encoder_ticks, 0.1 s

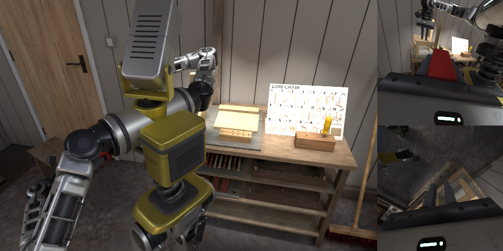R joints 109 56 -111 118 -83 81 -30, 386 -223 1023, 0 0 -100, 100 0 0, 20. L joints -51 43 23 137 -43 63 -93, 208 150 1058, 16 -99 3, -99 -16 0, 42. Torso joints 470. Base. Camera -545 363 1620, 63 -56 -53, -68 -73 -4
3285,2684,787,3390,1102,2966,1702,20,1471,2540,2305,3609,1561,2762,988,42,470,0,0,2048

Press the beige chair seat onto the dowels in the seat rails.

3285,2686,787,3390,1101,2966,1701,20,1471,2539,2306,3610,1562,2762,987,32,470,-1,0,1991
